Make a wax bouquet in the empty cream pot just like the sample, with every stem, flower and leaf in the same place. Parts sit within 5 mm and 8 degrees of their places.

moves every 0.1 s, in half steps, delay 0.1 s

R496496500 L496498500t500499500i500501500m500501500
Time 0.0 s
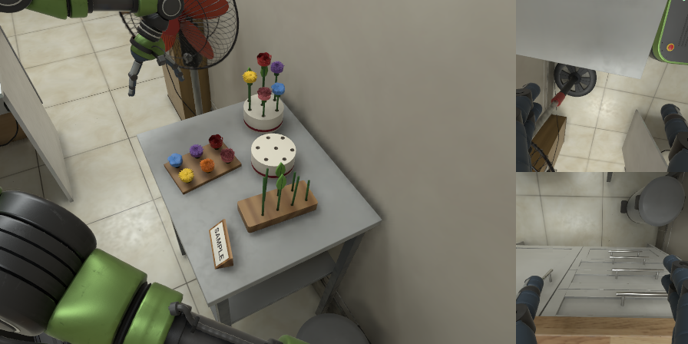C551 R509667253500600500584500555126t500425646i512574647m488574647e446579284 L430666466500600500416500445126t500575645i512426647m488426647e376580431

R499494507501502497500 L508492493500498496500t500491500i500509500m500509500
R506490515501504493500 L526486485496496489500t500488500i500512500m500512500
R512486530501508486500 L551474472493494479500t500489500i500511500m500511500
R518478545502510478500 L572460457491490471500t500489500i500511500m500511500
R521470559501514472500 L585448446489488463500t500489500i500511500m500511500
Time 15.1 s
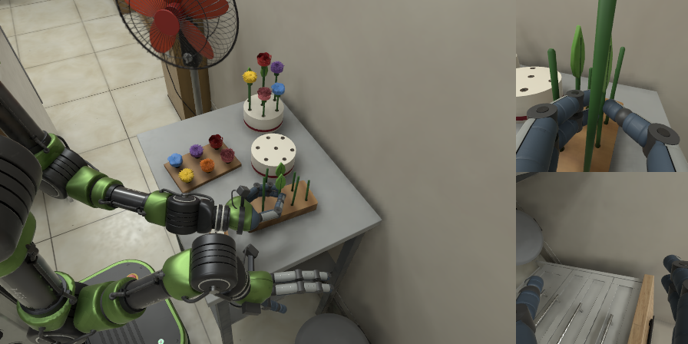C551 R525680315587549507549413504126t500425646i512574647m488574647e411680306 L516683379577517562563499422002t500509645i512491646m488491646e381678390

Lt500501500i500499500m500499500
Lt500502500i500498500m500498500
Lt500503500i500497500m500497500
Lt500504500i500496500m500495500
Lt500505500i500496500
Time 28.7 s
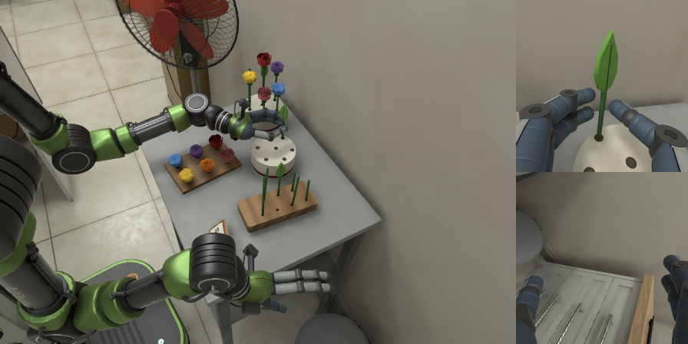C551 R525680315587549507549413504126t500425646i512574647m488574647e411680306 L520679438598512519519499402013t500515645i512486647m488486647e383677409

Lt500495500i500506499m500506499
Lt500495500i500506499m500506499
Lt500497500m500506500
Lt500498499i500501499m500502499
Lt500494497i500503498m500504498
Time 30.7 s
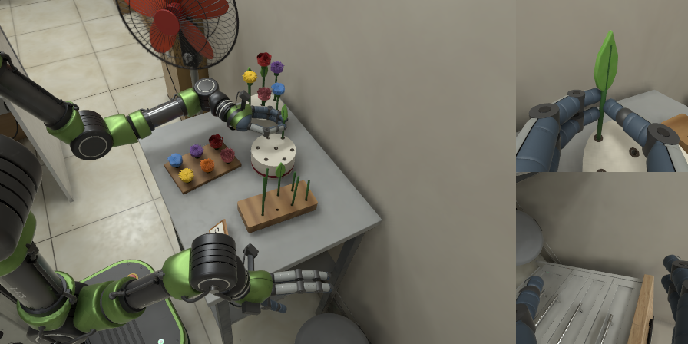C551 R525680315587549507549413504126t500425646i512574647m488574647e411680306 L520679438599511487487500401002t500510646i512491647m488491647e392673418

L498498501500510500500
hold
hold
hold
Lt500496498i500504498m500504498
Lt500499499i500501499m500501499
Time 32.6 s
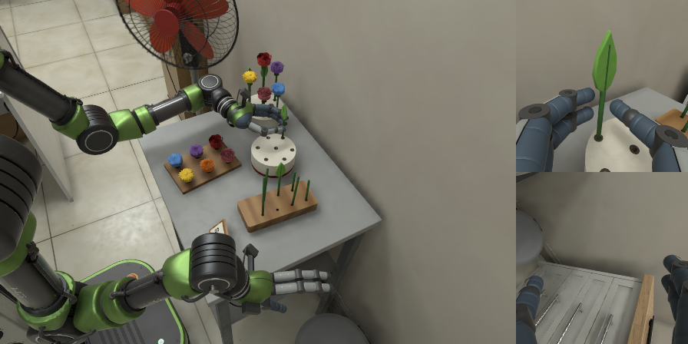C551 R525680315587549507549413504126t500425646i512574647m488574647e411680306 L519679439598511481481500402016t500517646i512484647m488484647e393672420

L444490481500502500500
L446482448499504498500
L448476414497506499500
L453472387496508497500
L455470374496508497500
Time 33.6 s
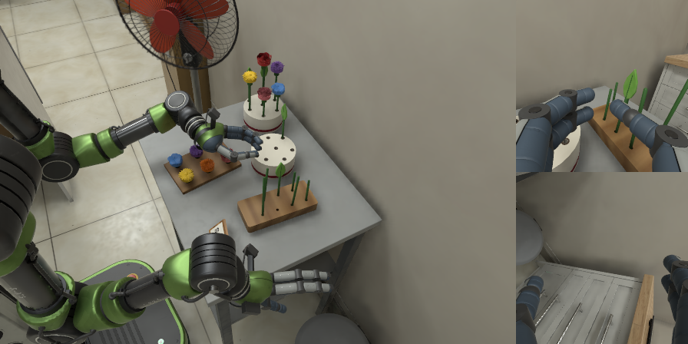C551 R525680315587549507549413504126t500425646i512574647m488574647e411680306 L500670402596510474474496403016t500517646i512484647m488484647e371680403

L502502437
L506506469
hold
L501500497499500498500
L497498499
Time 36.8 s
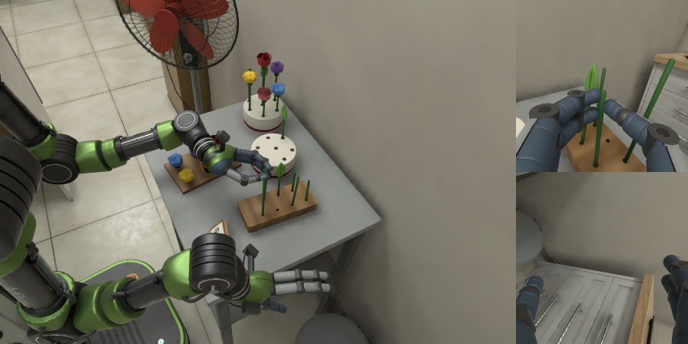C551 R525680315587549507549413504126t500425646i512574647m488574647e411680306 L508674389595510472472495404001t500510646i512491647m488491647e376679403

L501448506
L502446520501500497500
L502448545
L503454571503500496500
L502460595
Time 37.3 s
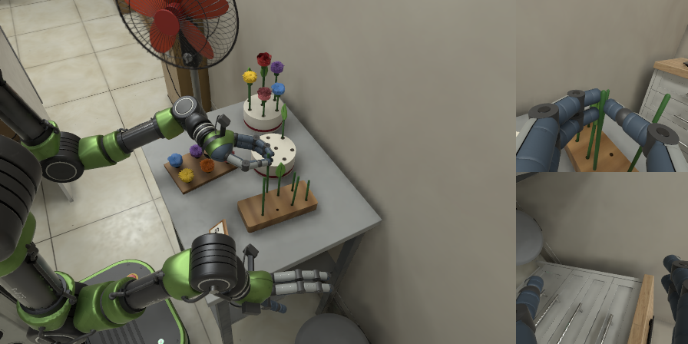C551 R525680315587549507549413504126t500425646i512574647m488574647e411680306 L508663394595510472472495404001t500510646i512491647m488491647e378679404

L504468610503500498500
L502474620503500498500
L503478622503500496500
L502482623503500496500i500506498m500507497
L501488618503500496500
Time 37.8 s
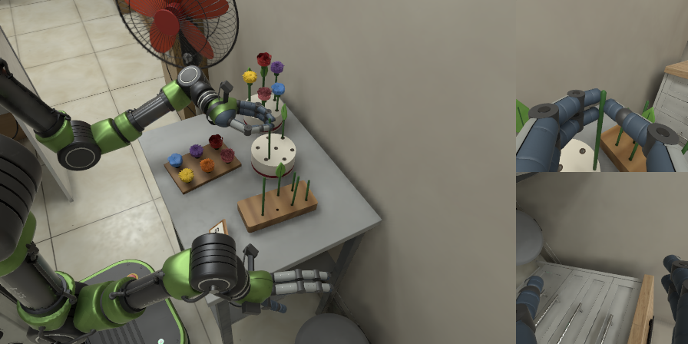C551 R525680315587549507549413504126t500425646i512574647m488574647e411680306 L509657418595508471471498404001t500510646i512491647m488491647e386676412

L502494611503500498500
L501504589503500498500
L501514559
L499516530
hold
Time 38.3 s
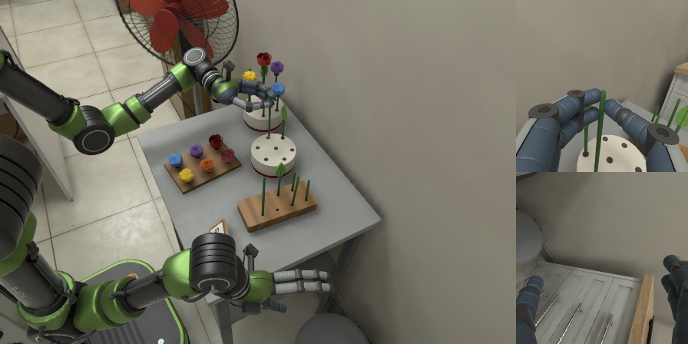C551 R525680316587549507549413504126t500425646i512574647m488574647e411680306 L510658438595507471471500404001t500510646i512491647m488491647e392672422

hold
hold
L499506498504498503500
L499510498505498504500
L499512498
L499510498
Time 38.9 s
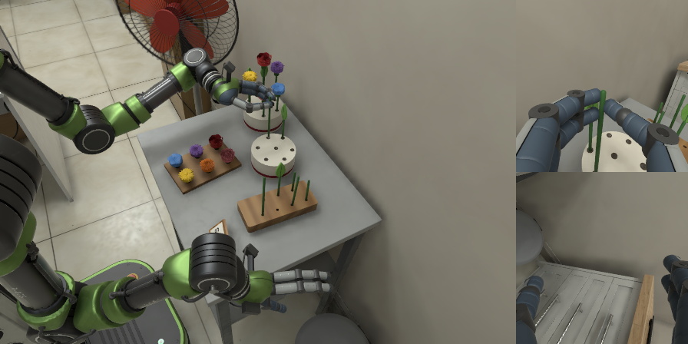C551 R525680315587549507549413504126t500425646i512574647m488574647e411680306 L510660439596509472472501404001t500510646i512491647m488491647e392672422

L500510500
L500510500
hold
L497502499
hold
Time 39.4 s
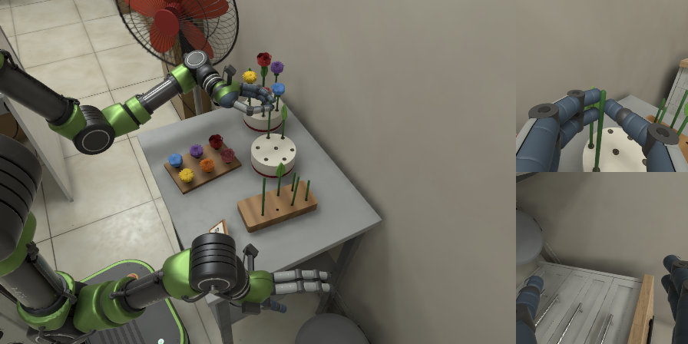C551 R525680315587549507549413504126t500425646i512574647m488574647e411680306 L510662439596510472472502404001t500510646i512491647m488491647e392672422

hold
hold
L497506499
L497516499500502500500
L497526499
L497532499
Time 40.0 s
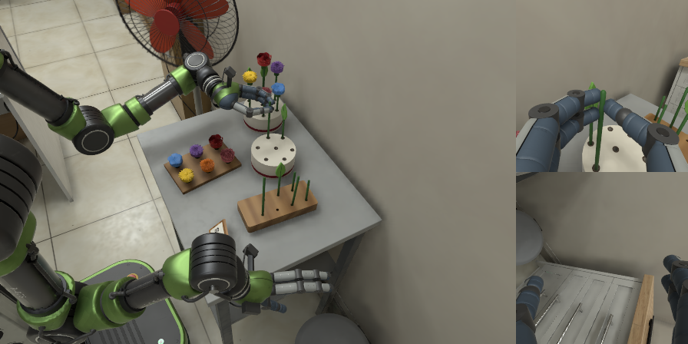C551 R525680315587549507549413504126t500425646i512574647m488574647e411680306 L510664438595510472471501404001t500510646i512491647m488491647e392672422

L497532499
L497526499
L499516498
hold
hold
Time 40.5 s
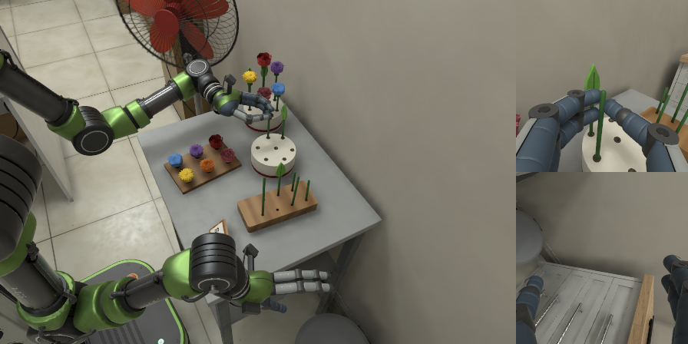C551 R525680315587549507549413504126t500425646i512574647m488574647e411680306 L510670438595510471471501404001t500510646i512491647m488491647e391672421

hold
L496498500t500494498i500504499m500505498
L494496501t500498499i500501499m500502499
L481492506t500501500i500499500m500499500
L468490509t500502500i500498500m500498500
L461490503501502502500t500503500i500497500m500497500
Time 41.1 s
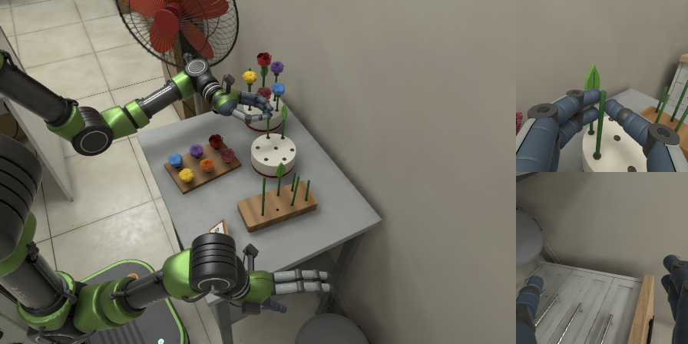C551 R525680315587549507549413504126t500425646i512574647m488574647e411680306 L508669439595510471471502404004t500511646i512490647m488490647e391672421

L460494490501506502500t500505500i500495500m500494500
L472502463503512501500t500505500i500494500m500494500
L485514433503520501500i500496500
L498526402504524503500m500498500
L509532388504526503500
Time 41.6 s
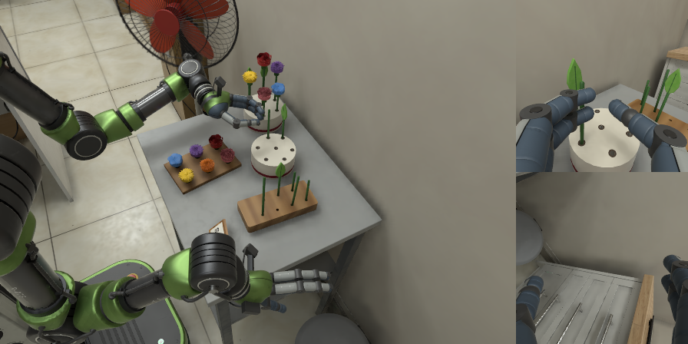C551 R525680315587549507549413504126t500425646i512574647m488574647e411680306 L502670432593511464464503407015t500516646i512484647m488484647e387674419

L514536378502526503500
L519538377502526503500
L524538382502526503500
L527538391505526504500
L528532414504520503500
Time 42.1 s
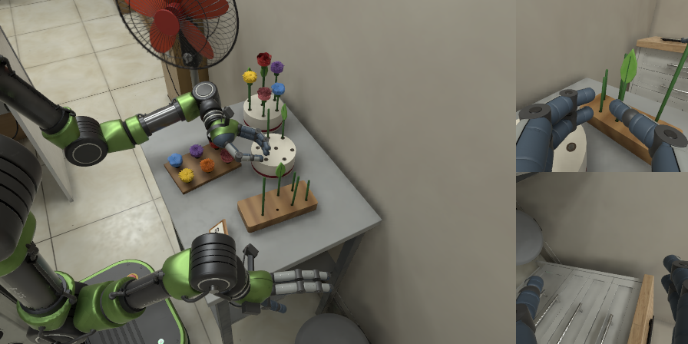C551 R525680315587549507549413504126t500425646i512574647m488574647e411680306 L506678406584514448447503415016t500517646i512484647m488484647e390674414

L523524439503514501500
L516512466
L506504485
hold
hold
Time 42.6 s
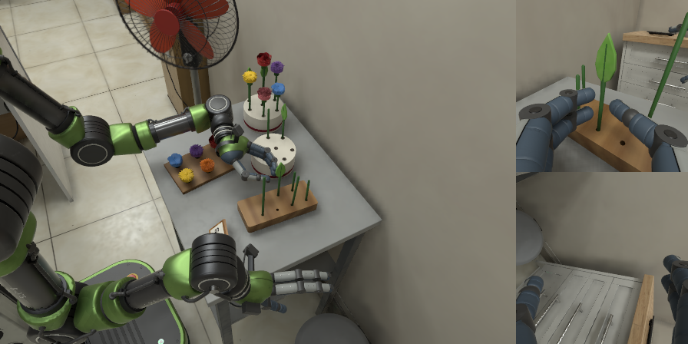C551 R525680315587549507549413504126t500425646i512574647m488574647e411680306 L510683396579516441440504420016t500517646i512484647m488484647e396672412

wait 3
L498500501
hold
L498498501
L498498501
hold
hold
L504500495
L510500490
L518500483
L522502481498500501500
L522500481
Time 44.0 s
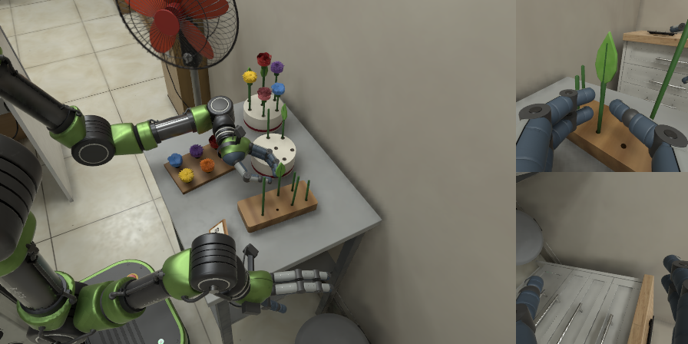C551 R525680315587549507549413504126t500425646i512574647m488574647e411680306 L512683395579516441440504420016t500517646i512484647m488484647e397672412

L518500483
L510500490
hold
hold
hold
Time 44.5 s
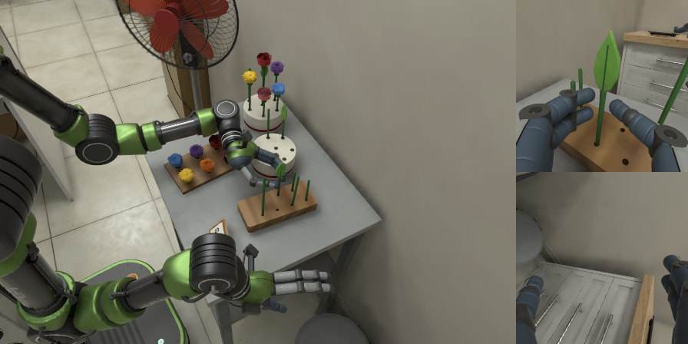C551 R525680315587549507549413504126t500425646i512574647m488574647e411680306 L516683392579516441440503420016t500517646i512484647m488484647e400670412

Lt500495500i500505500m500505500
Lt500494500i500506500m500506500
Lt500494500i500506500m500506500
Lt500494499i500506499m500506499
Lt500494499i500506499m500506499
Lt500499499i500502499m500502499
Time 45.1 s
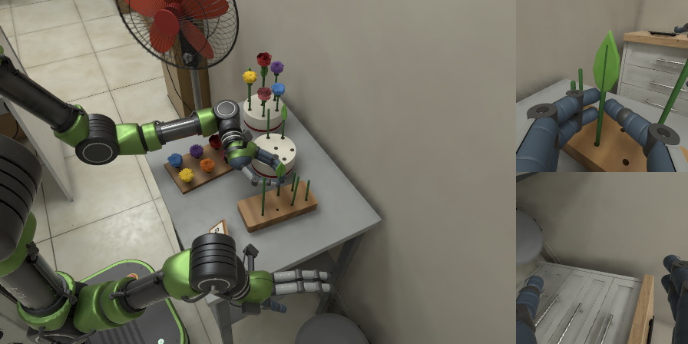C551 R525680315587549507549413504126t500425646i512574647m488574647e411680306 L516683392579516441440503420003t500510646i512490647m488490647e400670412

Lt500496498i500504498m500504498
Lt500493496i500506497m500506497
Li500505498m500505498
Lt500493497
hold
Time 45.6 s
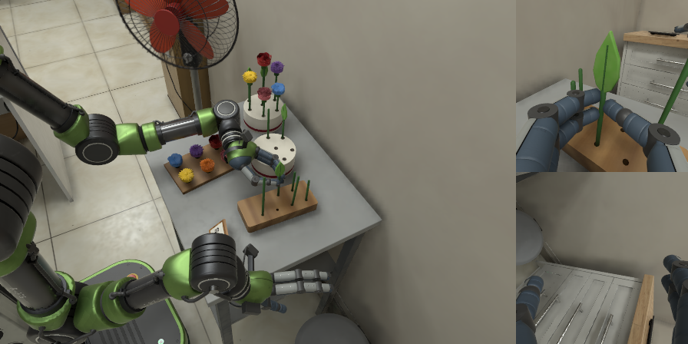C551 R525680315587549507549413504126t500425646i512574647m488574647e411680306 L516683392579516441440503420002t500510645i512491647m488491647e400670412

Lt500494498
hold
hold
L497482499
L499466498
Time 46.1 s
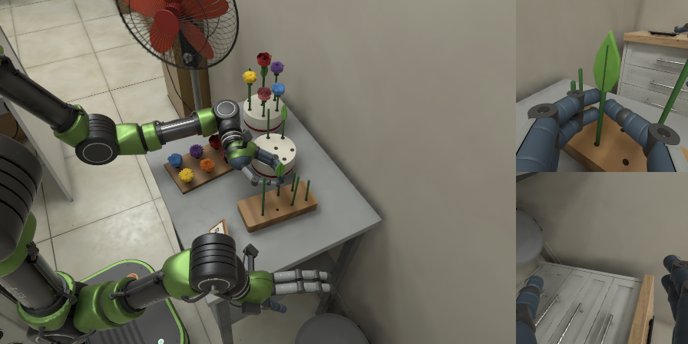C551 R525680315587549507549413504126t500425646i512574647m488574647e411680306 L516683392579516441440503420002t500510645i512491647m488491647e400670412

L495452496502498503500
L494450494504496507500
L491456491510492513500
L488462491512488518500
L485466490516484525500
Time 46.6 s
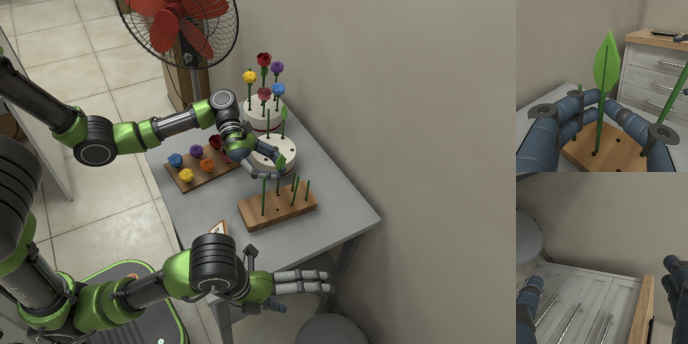C551 R525680315587549507549413504126t500425646i512574647m488574647e411680306 L515674391580522444442503418002t500510645i512491647m488491647e399671411

L483466491519480531500
L483464494520476532500
L481466499522474531500
L481468506521472530500
L481472511520472528500
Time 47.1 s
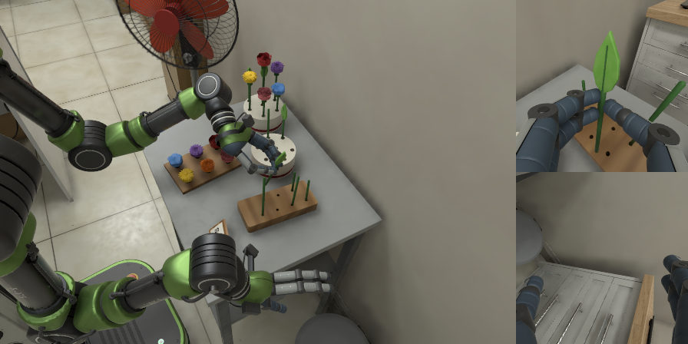C551 R525680315587549507549413504126t500425646i512574647m488574647e411680306 L512668390580547462456504410002t500510645i512491647m488491647e397672408

L481474515520470528500
L481476520521468525500
L481476524522466522500
L483478528522464522500
L483478530522464520500
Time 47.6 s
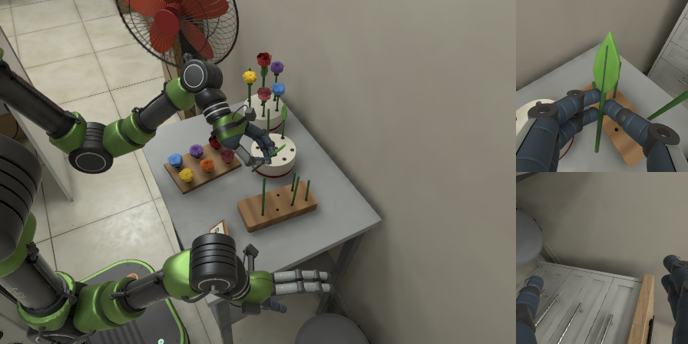C551 R525680315587549507549413504126t500425646i512574647m488574647e411680306 L508663395574567492478513403002t500510645i512491647m488491647e400671405

L484480534520462516500
L486482537521462513500
L487484539520460512500
L490482540520460507500
L491484542519458505500
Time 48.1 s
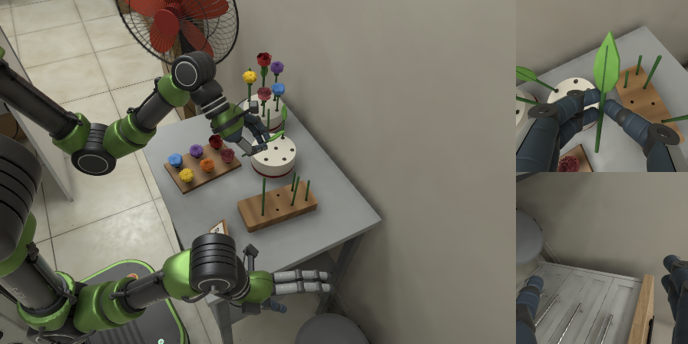C551 R525680315587549507549413504126t500425646i512574647m488574647e411680306 L506660404564573523504527404002t500510645i512491647m488491647e403670403

L492486543519458501500
L495488544520458498500
L499490544519460494500
L503490542517460490500
L504492541516462487500
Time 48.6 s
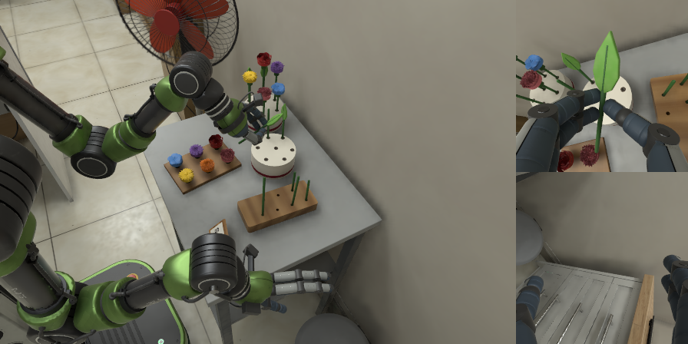C551 R525680315587549507549413504126t500425646i512574647m488574647e411680306 L505658413555568549530538413002t500510645i512491647m488491647e404670400

L508494539516462484500
L511498537517464481500
L514500533515466478500
L516502530513468474500
L520506528512470473500
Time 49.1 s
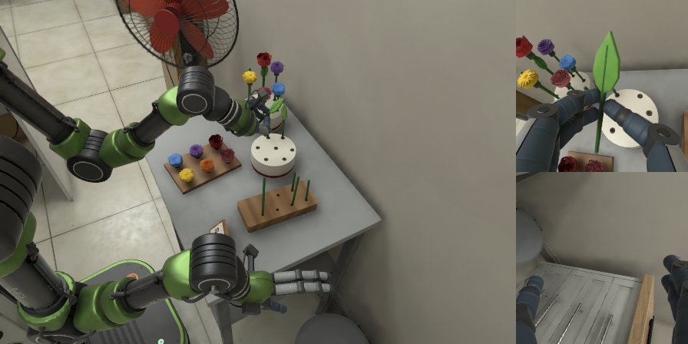C551 R525680315587549507549413504126t500425646i512574647m488574647e411680306 L507657422546555569557541429002t500510645i512491647m488491647e402670398

L524508523512474468500
L529512518511476466500
L531516515510480465500
L535518510509484463500
L537522505508488461500
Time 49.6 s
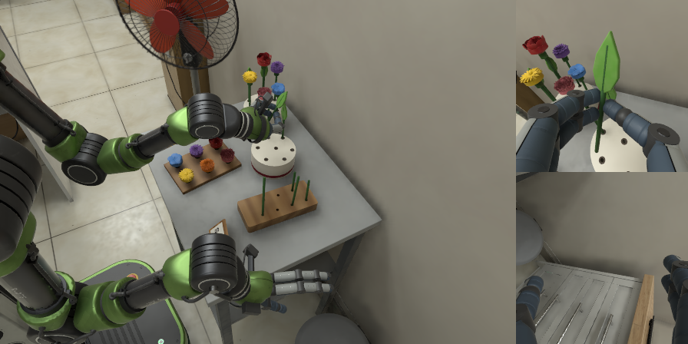C551 R525680315587549507549413504126t500425646i512574647m488574647e411680306 L514659427543539582578530445002t500510645i512491647m488491647e400672396

L539526501510490460500
L543530495507494459500
L543532490507500459500
L539530488506502465500
L532526487503504473500
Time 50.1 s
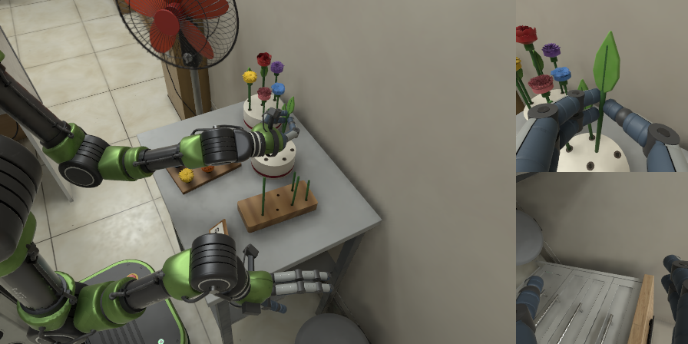C551 R525680315587549507549413504126t500425646i512574647m488574647e411680306 L523665426546521586587509451002t500510645i512491647m488491647e398672395

L521518488502504483500
L513512490500504488500
L506504494502504495500
L502500499
hold
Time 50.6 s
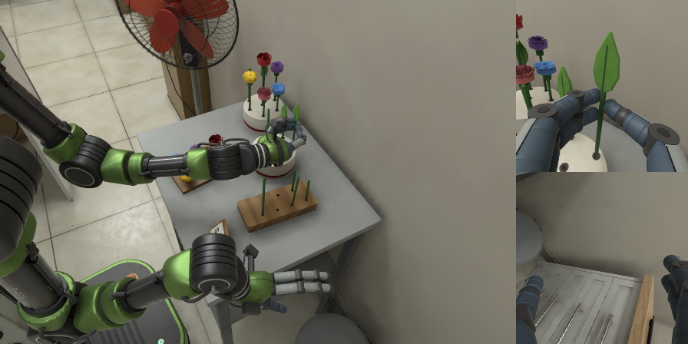C551 R525680315587549507549413504126t500425646i512574647m488574647e411680306 L527668424550514585586500449002t500510645i512491647m488491647e399672395

hold
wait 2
L496504500497500499500
L496508500496500500500
L497510502
L497510502
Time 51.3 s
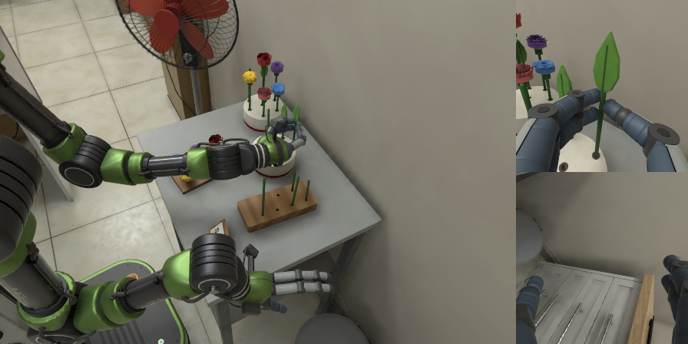C551 R525680315587549507549413504126t500425646i512574647m488574647e411680306 L527669424551515585586500449002t500510645i512491647m488491647e399672395

L498510501
L497508499
hold
hold
hold
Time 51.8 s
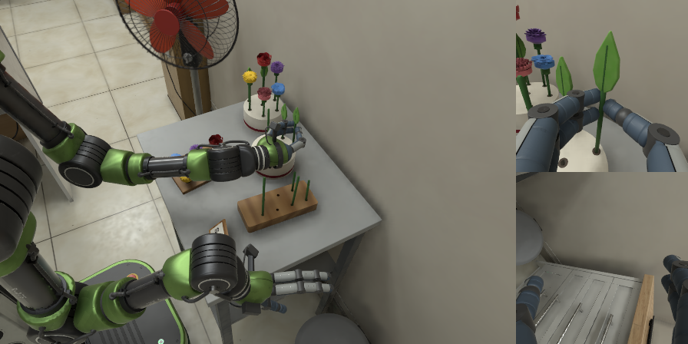C551 R525680315587549507549413504126t500425646i512574647m488574647e411680306 L527671424551516585586499449002t500510645i512491647m488491647e398672395

L498510501499500503500
L498520501
L498530501
L497534502
L497530502
